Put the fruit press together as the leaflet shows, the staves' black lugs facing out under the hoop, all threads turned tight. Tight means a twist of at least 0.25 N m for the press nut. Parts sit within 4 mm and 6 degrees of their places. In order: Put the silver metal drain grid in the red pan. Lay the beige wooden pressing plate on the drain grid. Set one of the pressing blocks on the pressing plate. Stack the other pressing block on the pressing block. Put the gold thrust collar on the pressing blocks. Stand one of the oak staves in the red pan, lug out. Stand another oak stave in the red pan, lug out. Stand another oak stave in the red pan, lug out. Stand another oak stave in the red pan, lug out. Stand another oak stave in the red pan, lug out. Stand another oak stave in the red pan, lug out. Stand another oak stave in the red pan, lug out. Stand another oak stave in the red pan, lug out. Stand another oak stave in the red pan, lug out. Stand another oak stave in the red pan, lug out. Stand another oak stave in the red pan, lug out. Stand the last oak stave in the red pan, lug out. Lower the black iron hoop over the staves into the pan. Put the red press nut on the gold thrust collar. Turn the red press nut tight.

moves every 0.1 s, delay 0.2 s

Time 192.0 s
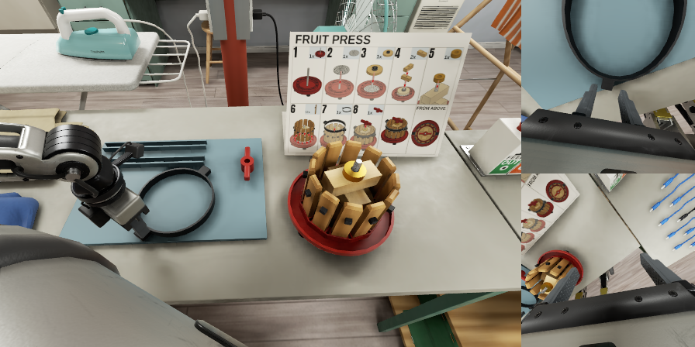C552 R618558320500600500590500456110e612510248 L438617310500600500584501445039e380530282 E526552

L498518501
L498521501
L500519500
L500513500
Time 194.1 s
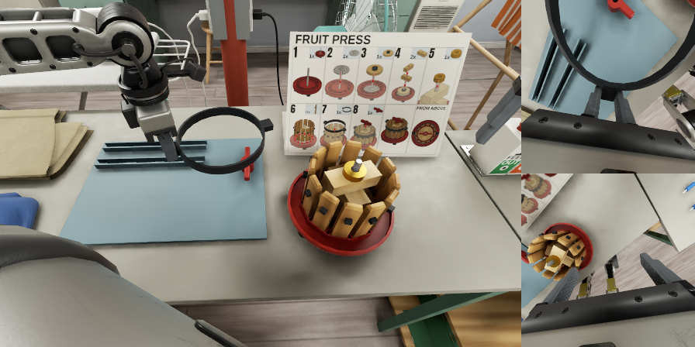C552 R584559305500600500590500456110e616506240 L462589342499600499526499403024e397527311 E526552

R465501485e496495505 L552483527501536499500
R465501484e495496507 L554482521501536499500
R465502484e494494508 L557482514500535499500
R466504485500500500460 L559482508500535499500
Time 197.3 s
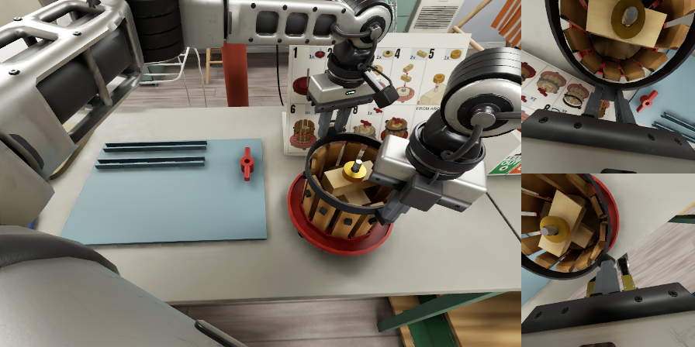C552 R551589300500600500590500456000e606515259 L536592350500600501404500472024e467529332 E526552

R500510500 L500509499
R500510500 L500509500
R500509499 L500509499
R500508500 L500507499
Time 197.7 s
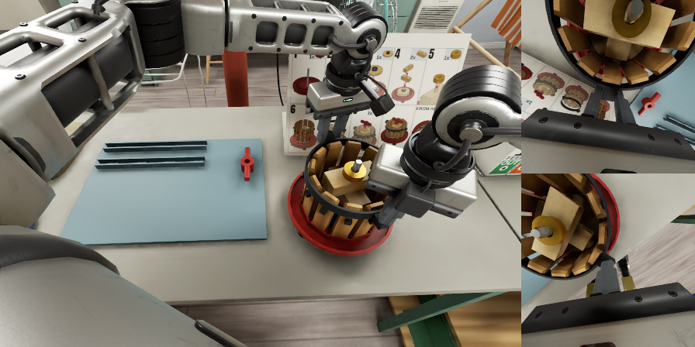C552 R551593300500600500590500456000e606517259 L536596350500600500404500472024e467531332 E526552

R500506500 L500505500
R500504500 L500503500
R500505500 L500503500
hold
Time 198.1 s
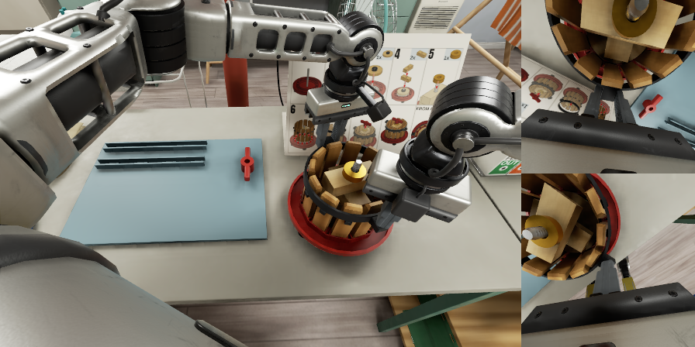C552 R551595301500600501590500456000e606518260 L537598350500600500404500472024e468532332 E526552

L500502500
hold
hold
R500502500 L500500500
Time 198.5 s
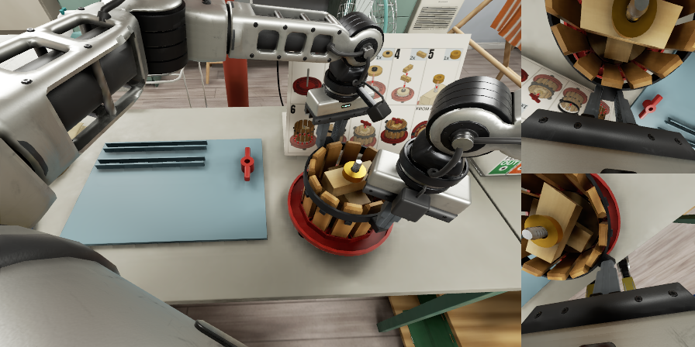C552 R551595301500600500590500456000e606518260 L537598350500600500404500472024e468532332 E526552

R500500500 L500499500500500500512
hold
hold
hold
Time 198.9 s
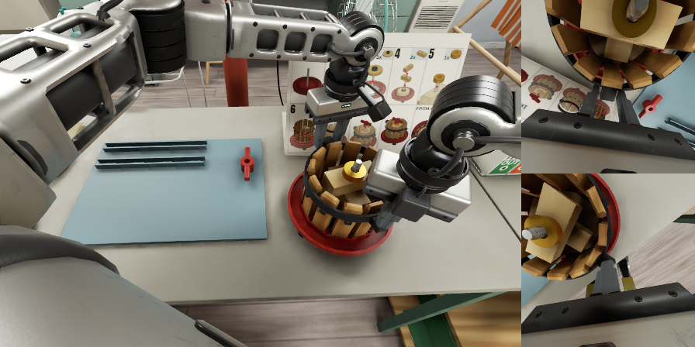C552 R551594300500600500590500456000e606518260 L536598350500600499404500472036e467532332 E526552

R500497500 L500498500
R500486500 L498486501500498500500
R501472501500500500540 L496476501500493500500
R507462502500500500540 L489479502501482500500
R514459504500500500540e505478486 L482490503500471500500
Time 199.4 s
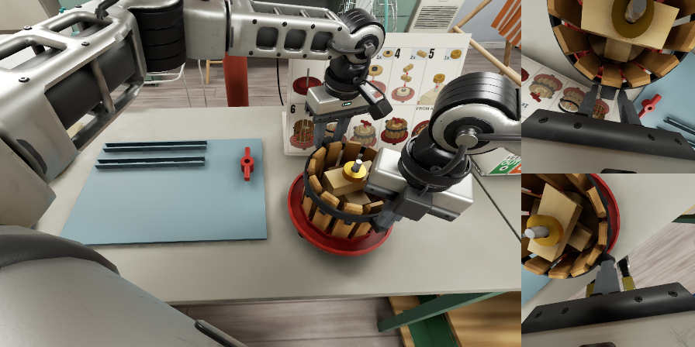C552 R551590300500600500590500456000e607515258 L536594350500600500405500470036e466529332 E526552

R527466508499500500540 L478499504500465500500
R537476511499500500537 L478505504500464500515
R544484513 L479509504500464500500
R546487513 L478510503499464500500
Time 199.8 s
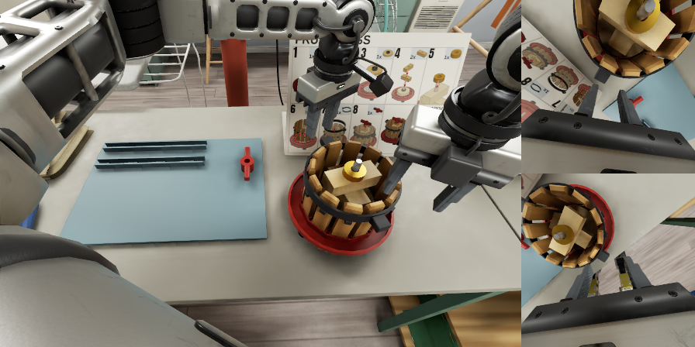C552 R559575303500600500590500456080e610509251 L528590351500600500426500433036e458528334 E526552

R546488514 L477509503499464500500e481500501
R545488514 L478509504500464500500
R545488513 L478508504500464500500
R545487513 L478509504500464501500
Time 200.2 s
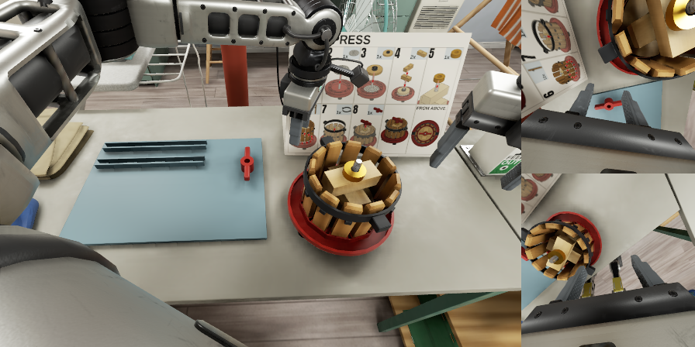C552 R579569308500600500590500456080e614509245 L519594353500600500470500404051e449529334 E526552

R545487514 L478509504500464501500
R546488514 L478509504500464500500
R546489513 L478509504500464500500
R544488513 L478509504500464500500
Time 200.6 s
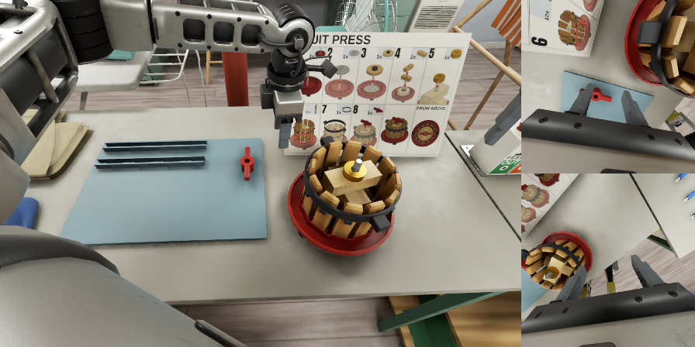C552 R598563314500600500590500456080e615510244 L509598354500600500523500403051e440530333 E526552

R537490511e494496508 L478511503500464500500
R528492509 L478514503500464500500
R516495505 L478522503500465500500
L480529503500468500500
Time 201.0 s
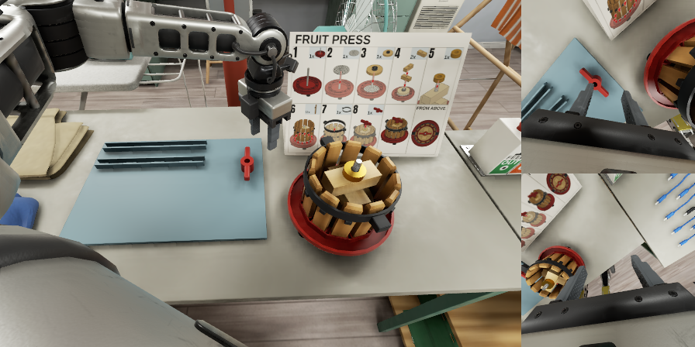C552 R616559319499600499590500456080e613509248 L500602356500600500570500428051e433532332 E526552

L486531503500478500500
L493527502500488500500e500508499
L498517500
L500506500500499500500
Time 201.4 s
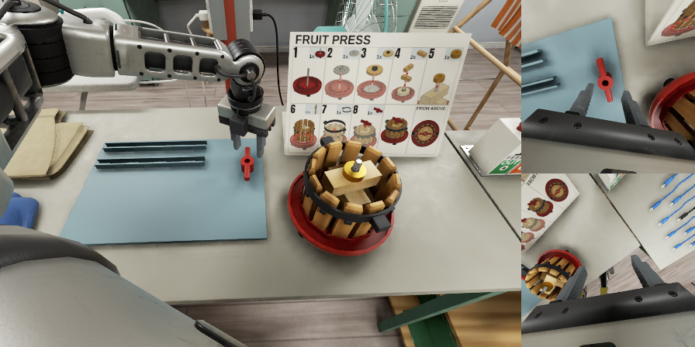C552 R618558320500600500590500456080e612509248 L493614357500600500592500461051e430537330 E526552

hold
R500500500
hold
hold
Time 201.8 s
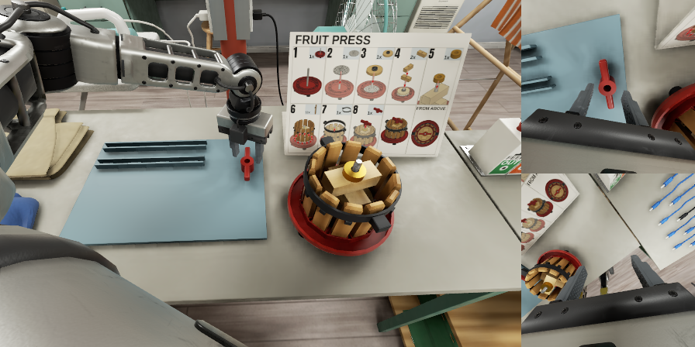C552 R618558320500600500590500456080e612509248 L492617357500600500593500463051e430538330 E526552

L499508500
L498516500
L498520500
L500518500
L501512500
L501506500
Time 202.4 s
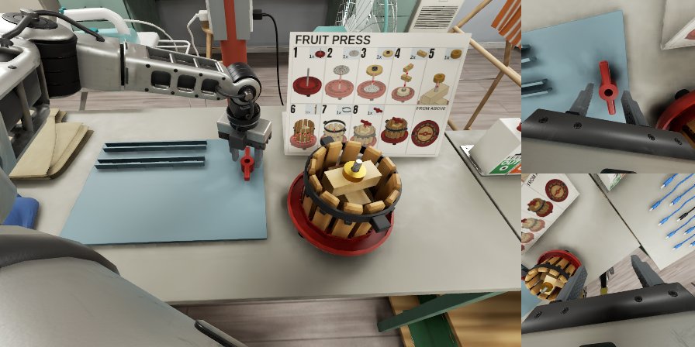C552 R618558320500600500590500456080e612509248 L492624357500600500593500463051e431541330 E526552

L500502500
hold
L499500500500500501460
L500500500500500501460
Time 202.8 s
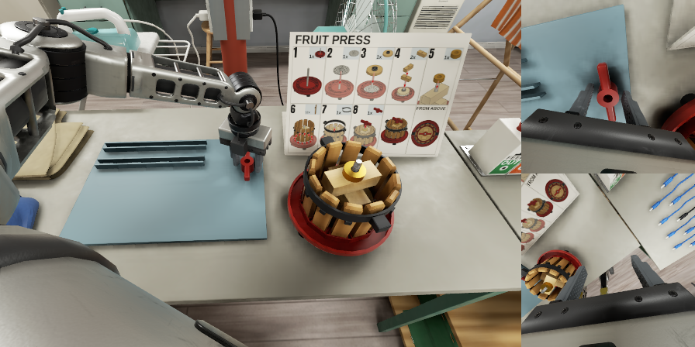C552 R618558320500600500590500456080e612509248 L492626357500600500593500463051e432542330 E526552

L500500500500500500461
hold
L500497500
L500487500
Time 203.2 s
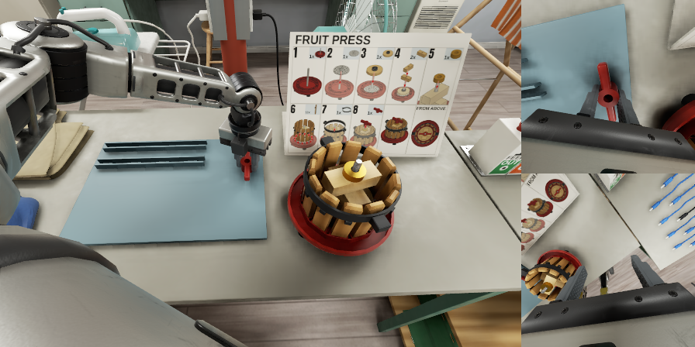C552 R618558320500600500590500456080e612509248 L492626357500600500593500463031e432542330 E526552

L502473500
L505460498
L509451495
L515450491
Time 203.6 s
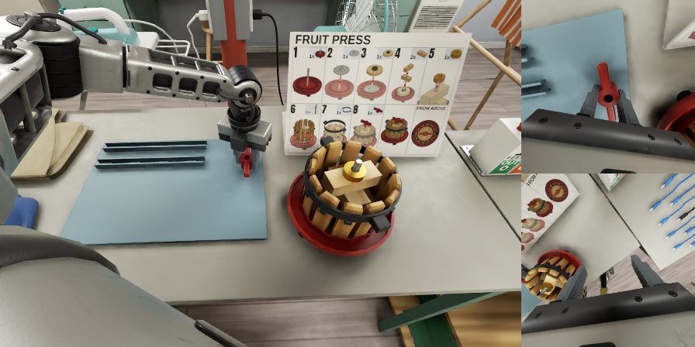C552 R618558320500600500590500456080e612509248 L492619357500600500593500463031e430538330 E526552

L522453487
L529460482e517480506
L533465479
L537471477
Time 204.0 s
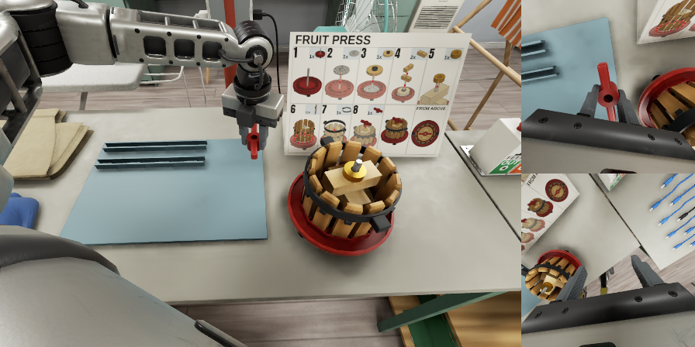C552 R618558320500600500590500456080e612509248 L500598353500600500593500463031e433529332 E526552

L540475476
L541478475
L541478474
L541479474
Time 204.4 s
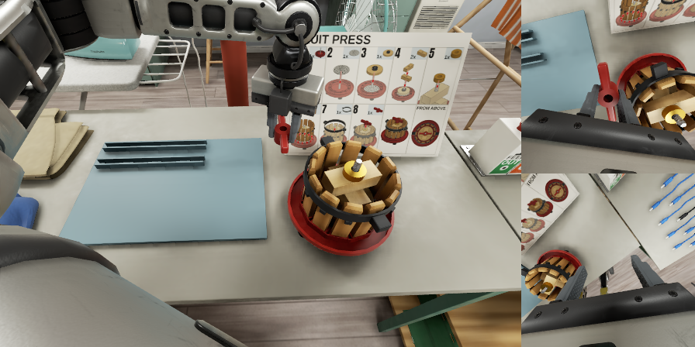C552 R618558320500600500590500456080e612509248 L516586342500600500593500463031e447524334 E526552

L541479475
L542482475
L539487476
L527501483
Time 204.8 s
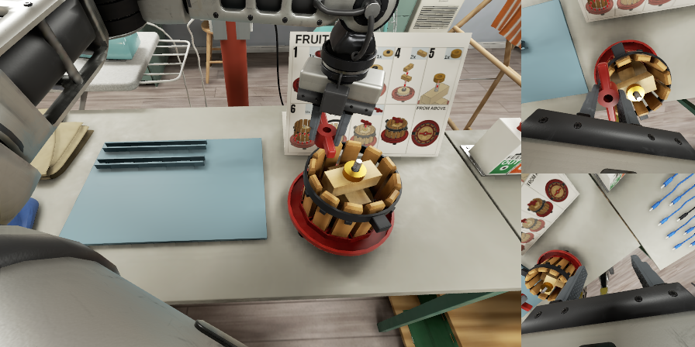C552 R618558320500600500590500456080e612509248 L534577331500600500593500463031e464520332 E526552

R500500500 L514513491
L504513497
L501505500
hold
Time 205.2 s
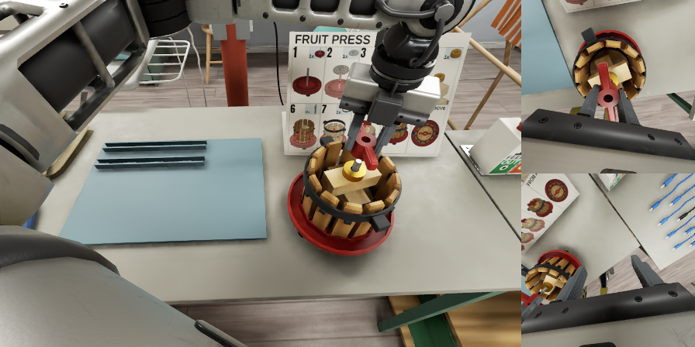C552 R618558320500600500590500456080e612509248 L544579325500600500593500463031e472522331 E526552

hold
hold
L500503500
L500506500
L500507500
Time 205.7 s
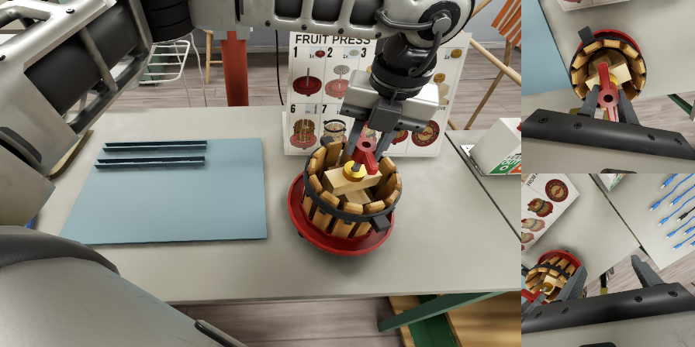C552 R618558320500600500590500456080e612509248 L544580325500600500593500463031e472522331 E526552

L500505500
L500505500
L500506500500502500500
L500504500500517500500
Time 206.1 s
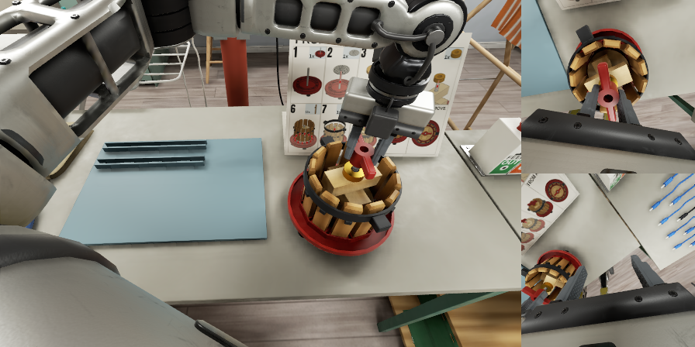C552 R618558320500600500590500456080e612509248 L544583325500600500593500463031e472524331 E526552

L500502501500534500500
L500502501500548500500
L500502501500556500500
L500502501500560500500
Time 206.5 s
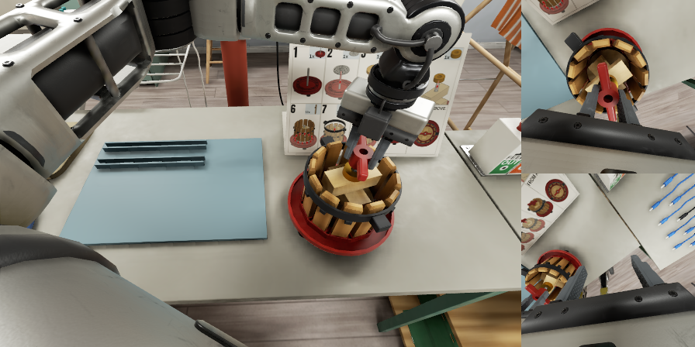C552 R618558320500600500590500456080e612509248 L544583325500600500569500427031e472524331 E526552

L500502500500560500500
L500502500500556500500
L500502500500550500500
L500502500500531500500
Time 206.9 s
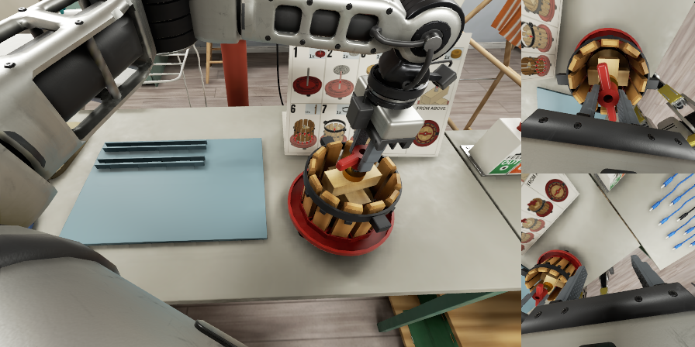C552 R618558320500600500590500456080e612509248 L544584325500600500491500400031e472525331 E526552

L500502500500512500500
hold
hold
L500499500
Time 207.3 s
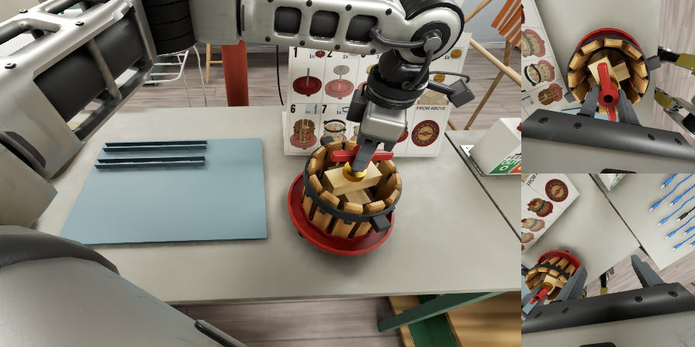C552 R618558320500600500590500456080e612509248 L544584325500600500464500407031e472526331 E526552

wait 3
L500500500500500500540
L500500500500500500540
L500500500500500500540
L500500500500500500540
L500500500500500500538
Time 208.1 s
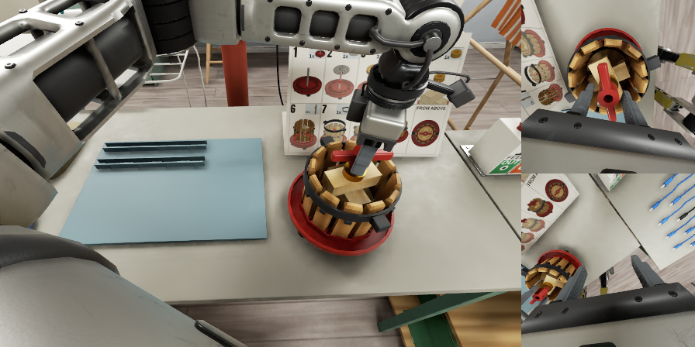C552 R618558320500600500590500456080e612509248 L544584325500600500464500407071e472526331 E526552

hold
L499500502
L487501521500495500500
L474501546500490500500
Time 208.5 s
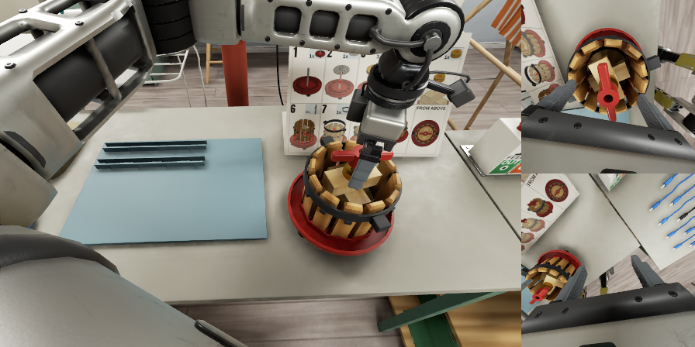C552 R618558320500600500590500456080e612509248 L544584325500600500464500407110e472526331 E526552

L483501557500486500500
L507501553500486500500
L530501533500486500500
L542501510500486500500
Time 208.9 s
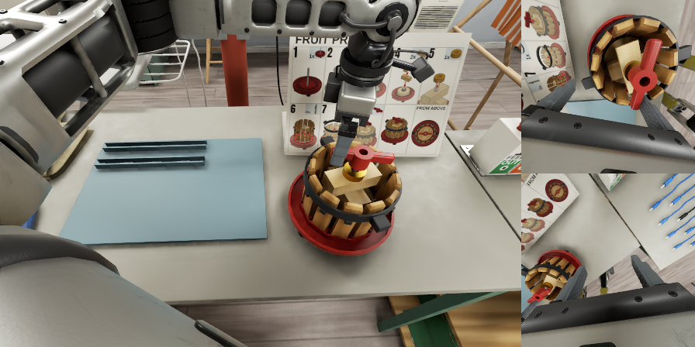C552 R618558320500600500590500456080e613509248 L538584344500600500479500402110e469526332 E526552

L536500483501485500500
L522500461501485500500
L496500454501486499500
L473501457500486499500
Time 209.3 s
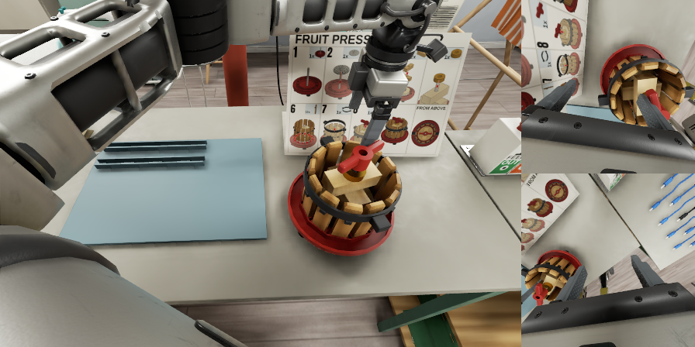C552 R618558320500600500590500456080e612509248 L552584344499600500500500400110e482527327 E526552

L454501476500486500500
L445501499499486500500
L453501524499486500500
L471501542499486501500
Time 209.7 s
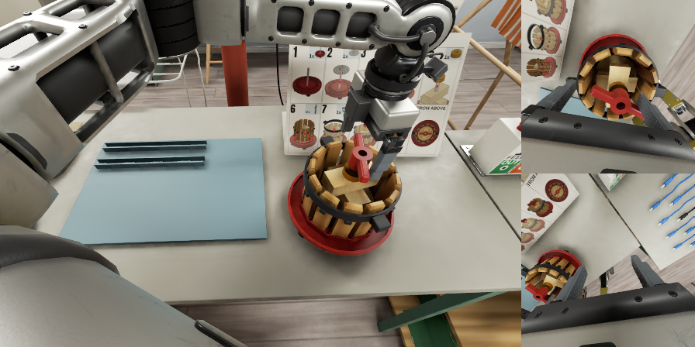C552 R618558320500600500590500456080e612509248 L539585331500600501520501402110e464526333 E526552

L499501543500486501500
L525501534500485501500
L539501509500486500500
L541500483500486500500
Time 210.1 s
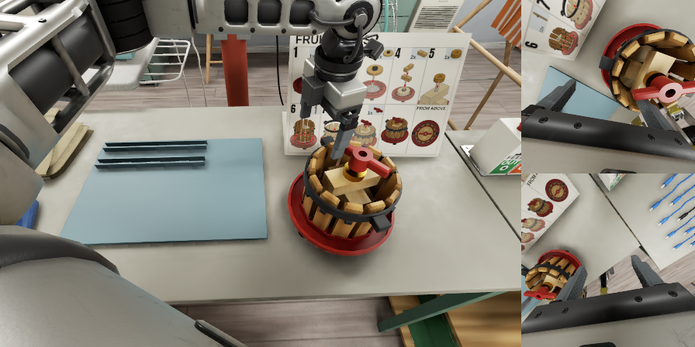C552 R618558320500600500590500456080e613509248 L532585346500600500541500409110e463527333 E526552

L525500461501486500500
L503501449501485500500
L475501453500485499500e472496507
L454501468500485499500e454495509
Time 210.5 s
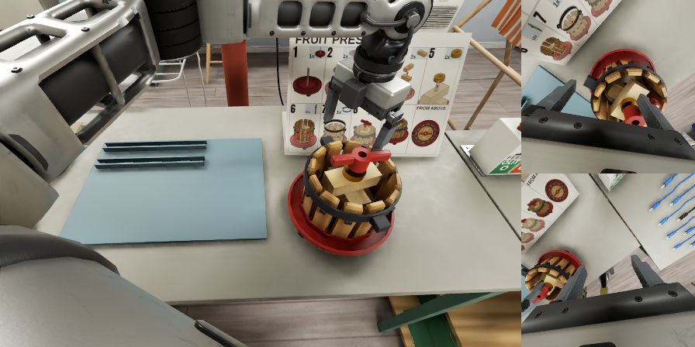C552 R618558320500600500590500456080e612509248 L544585337500600500559500419110e471527331 E526552

L448501494500486500500e449497507
L453501518499486501500e453500503
L469500522499490501500e469501501
Re500502499 L486500511e487500500
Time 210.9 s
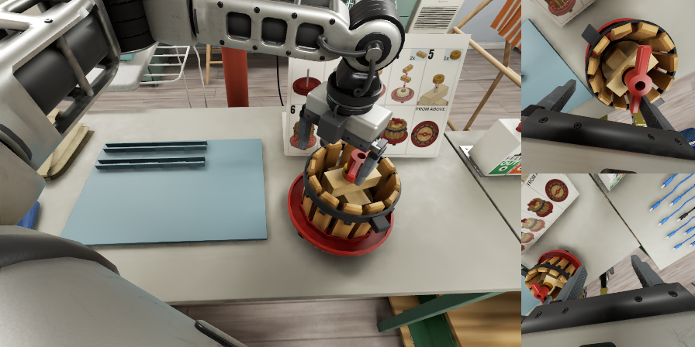C552 R618559320500600500590500456080e613510248 L527587328501600501575500434110e452526334 E526552

L498500502
hold
hold
hold
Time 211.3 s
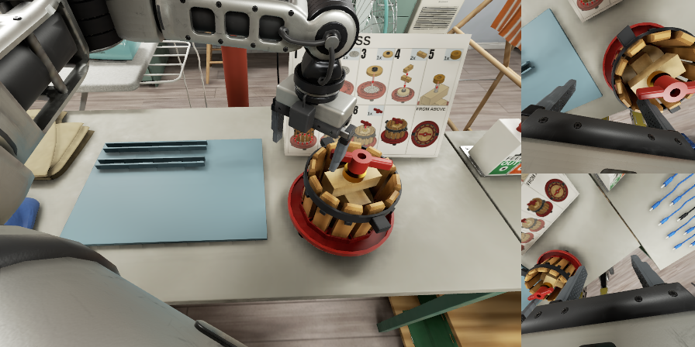C552 R618558320500600500590500456080e612509248 L521586333500600500579500439110e449526334 E526552

L508501518500494500500
L518501533500488500500
L533501525500485500500
L543501503500485500500
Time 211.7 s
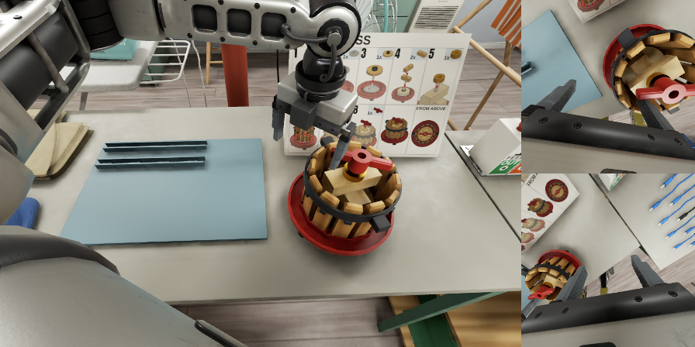C552 R618558320500600500590500456080e613509248 L523586338500600500583500444110e453526334 E526552

L539500475500486500500
L526500454500485499500
L499500446500485499500
L474501451500486499500
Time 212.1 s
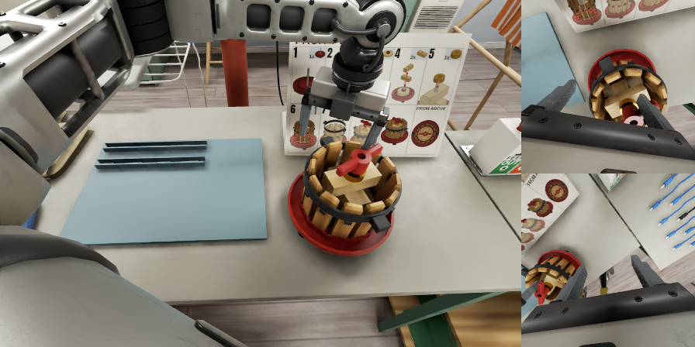C552 R618558320500600500590500456080e612509248 L538586334499600500593500463110e467527332 E526552

L456501473500486500500
L451501497500486500500e455495503
L462501522499485501500
L482501537499485501500
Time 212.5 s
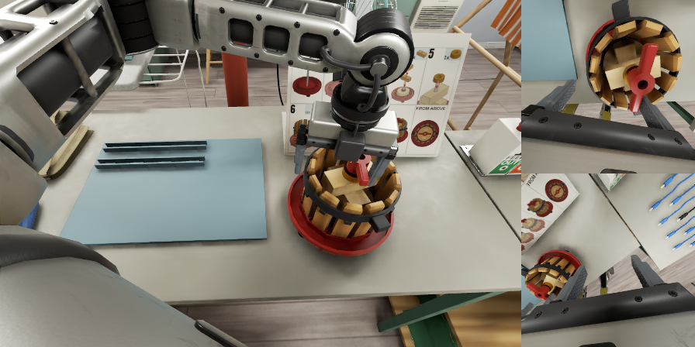C552 R618558320500600500590500456080e612510248 L526587319500600501599500483110e453526334 E526552

L511501538500485500500
L534501527500486500500
L546500502500486500500
L546500477500485500500
